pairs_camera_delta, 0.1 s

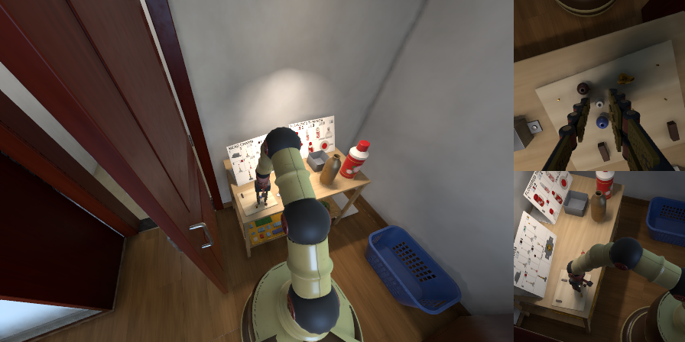R 33 190 1129, 0 68 73, -99 8 -7, 29. Camera 1001, 0 -68 -74

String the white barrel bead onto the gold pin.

position x=+0 y=+5 z=+6 rotation rx=+0.1 ry=+0.0 rz=+0.0
